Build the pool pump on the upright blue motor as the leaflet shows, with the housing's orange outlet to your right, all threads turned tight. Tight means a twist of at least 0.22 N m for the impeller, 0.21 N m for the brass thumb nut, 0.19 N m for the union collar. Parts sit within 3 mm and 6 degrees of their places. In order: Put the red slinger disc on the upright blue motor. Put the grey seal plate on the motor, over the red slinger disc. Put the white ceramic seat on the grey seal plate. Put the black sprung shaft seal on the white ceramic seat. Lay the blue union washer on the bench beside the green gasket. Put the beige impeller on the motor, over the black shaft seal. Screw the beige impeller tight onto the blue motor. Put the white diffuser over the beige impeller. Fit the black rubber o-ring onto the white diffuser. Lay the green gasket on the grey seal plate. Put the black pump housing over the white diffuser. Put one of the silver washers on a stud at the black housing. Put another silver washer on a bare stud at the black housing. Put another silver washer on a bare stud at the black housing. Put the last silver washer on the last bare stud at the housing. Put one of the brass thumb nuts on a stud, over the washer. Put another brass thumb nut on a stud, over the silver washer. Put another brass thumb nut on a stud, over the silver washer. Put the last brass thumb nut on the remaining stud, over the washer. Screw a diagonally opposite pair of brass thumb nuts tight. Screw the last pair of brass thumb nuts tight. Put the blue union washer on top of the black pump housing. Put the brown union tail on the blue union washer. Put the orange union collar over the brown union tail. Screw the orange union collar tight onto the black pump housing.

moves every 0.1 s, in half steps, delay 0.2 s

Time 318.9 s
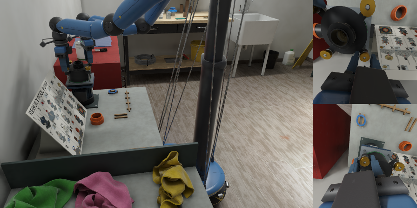C530 R402622586500600500569500428036e480572598 L378622553500600500524500403036e453557524

R500500500500382500500 L500498500500382500500
R500500500500382500500 L500500500500382500500
R502500500500384500500 L502500500500384500500
R502500500502384500500 L500498500500384500500
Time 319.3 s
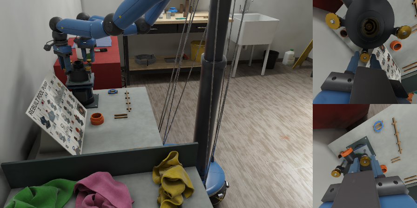C530 R402622585500600499600500509036e480573598 L378622553500600500591500458036e453556525

R500498500502382500500 L500498500500382500500
R500498500500382500500 L502498500500382500500
R500500500500384500500 L502500500500384500500
R502500500500384500500 L500500500500384500500
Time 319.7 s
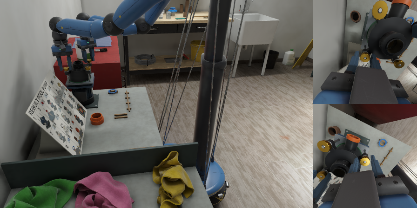C530 R402622586500600500555500583036e480573598 L378622553500600500590500544036e453557524

R502498500500382500500 L500500500500382500500
R500498500500382500500 L500498500500382500500
R500500500500384500500 L500498500500384500500
R500500500502384500500 L500498500500384500500
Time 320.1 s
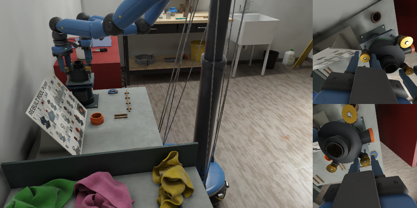C530 R402622586500600500470500595036e480573598 L378622553500600500522500598036e452556524

R500500500502384500500 L502500500500384500500
R502498500500382500500 L502500500500382500500
R502498500500382500500 L500500500500382500500
R500500500500384500500 L500498500500384502500
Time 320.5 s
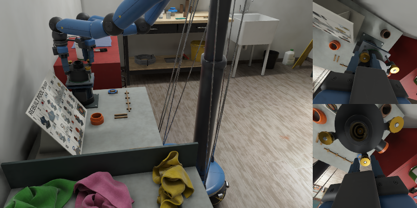C530 R402622586500600500403500526036e480573598 L378622553500600500429500571036e453556524

R500500500500384500500 L500498500500384502500
R500498500500382500500 L502500500500382500500
R500500500500382500500 L502500500500382500500
R500500500500384500500 L500500500500384500500
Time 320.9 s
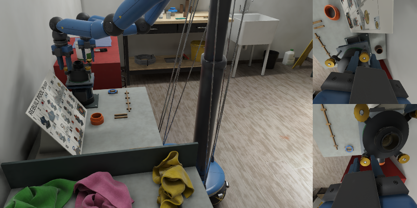C530 R402622586500600500419500441036e480572598 L378622553500600500401500489036e453557524

R502498500500384500500 L500500500500384500500
R502498500500390500500 L500498500500390500500
R500500500500432500500 L500498500500432500500
R500500500
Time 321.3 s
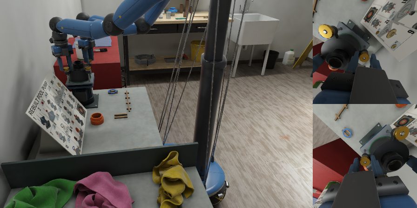C530 R402622586500600500482500402036e480572598 L378622553500600500435500424036e453557524

hold
hold
R502500500500500502479 L502500500500500500479
hold
R500498500500500500500
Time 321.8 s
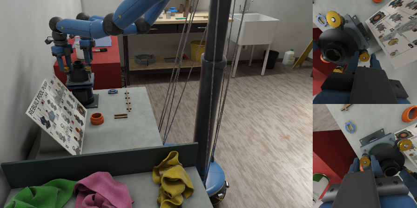C530 R402622586500600500492500400036e480573598 L378622553500600500443500418036e453556524

hold
hold
R500500500
R500500500500526500500 L500498498500526502500
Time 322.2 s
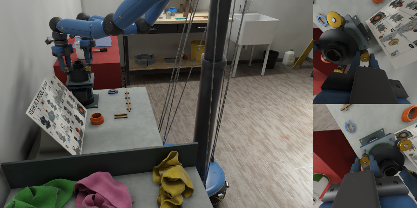C530 R402622586500600500492500400028e480573598 L379622553500600500443500418028e453557524

R500500500500574500500 L500498498500574502500
R500500500500606500500 L500498498500606500500
R500500500500616500500 L500498498500616500500
R500500500500618500500 L500498498500618500500
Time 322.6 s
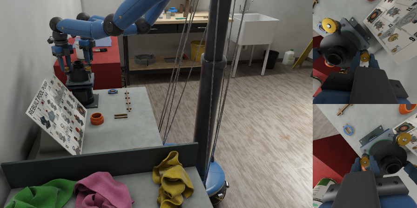C530 R402622585500600500457500410028e480573598 L379622553500600500417500444028e453557524

R500500500500618500500 L500498498500618500500
R502500502500616500500 L498498498500618500500
R502500502500616500500 L498498498500618500500
R502500502500618500500 L498498498500618500500
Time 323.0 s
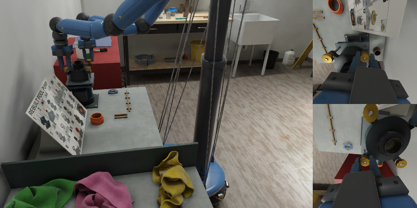C530 R402622585500600500401500488028e480572598 L379622553500600500408500539028e453557524

R502500500500618500500 L498498498500618502500
R502500500500618500500 L498498498500620502500
R502500500500616500500 L498498498500618500500
R502500500500616500500 L498498498500618500500
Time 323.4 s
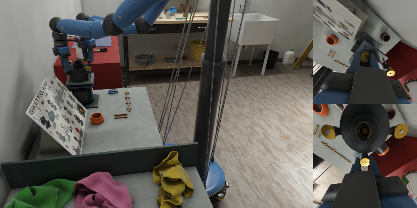C530 R401622585500600500421500562028e480572598 L379622553500600500462500593028e453557524

R504500500500618500500 L498498498502618500500
R504500500500618500500 L498498500502618500500
R504500500500616500500 L498498500502618502500
R504500500500616500500 L498498500502620502500
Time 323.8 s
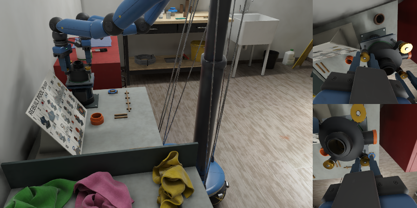C530 R401622586500600500499500600028e480572598 L379622553501600500548500588028e452556525

R504500500500618500500 L498498500500618500500
R504500498500618500500 L498498500500618500500
R502500498500616500500 L498498500502618500500
R502500498500616500500 L498498500502618500500
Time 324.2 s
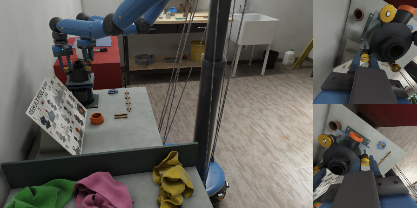C530 R401622586500600500577500564028e480572598 L379622553500600500598500518028e453556525

R502500498500616500500 L500498500500618500500
R502500498500616500500 L500498500500618500500
R502500498500618500500 L500498500500618500500
R502500498500618500500 L500498500500618500500
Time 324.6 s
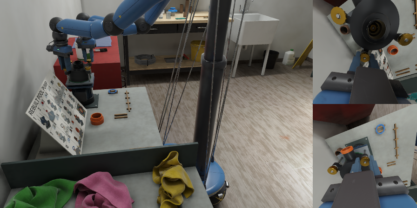C530 R402622586500600500598500481028e480572598 L379623553500600500575500434028e453557525

R502500498500616500500 L500498500500618500500
R500500498500590500500 L500498500500590500500
R500500498500544500500 L500498500500542500500
hold
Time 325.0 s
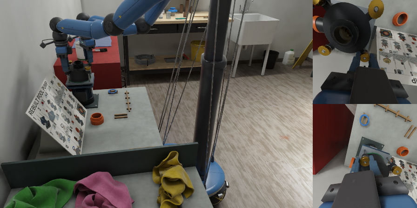C530 R402622586500600500549500413028e480572598 L379623553500600500498500400028e453557525

L500498498500502500500
hold
hold
R500500500500500500510 L500498500500500500510
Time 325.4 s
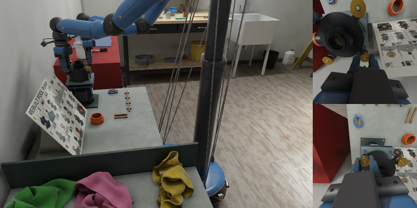C530 R402622586500600500539500408028e480572598 L379623553500600500487500401028e453557525

R500500500500500500508 L500498500500500500508
hold
hold
hold
hold
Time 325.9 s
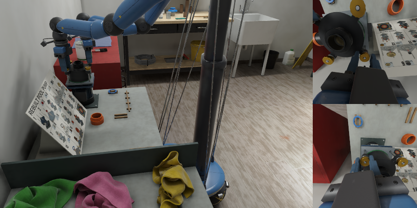C530 R402622586500600500539500408034e480572598 L378622553500600500487500401038e453557525

R500498500500472500500 L500500500500472500500
R502498500500426500500 L500500500500426500500
R502500500500394500500 L502500500500394500500
R500500500500384500500 L502500500500384500500
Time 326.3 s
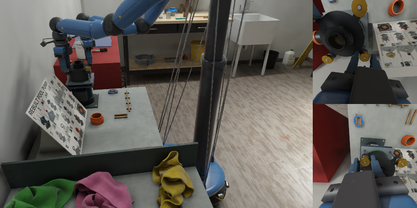C530 R402622586500600500553500415036e480572598 L378622553500600500504500400036e452556525

R500498500500384500500 L500498500500384500500
R500498500500384500500 L500498500500384500500
R502500500500382500500 L502500498500382500500
R502500500500382500500 L502500500500382500500
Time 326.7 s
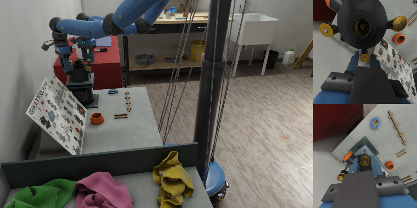C530 R402622586500600500599500486036e480572598 L378622553500600500579500439036e452556525

R500500500500384500500 L500498500500384500500
R500498500500384500500 L500498500500384500500
R500498500500384500500 L500500500500382500500
R502500500500384500500 L500500500500384500500
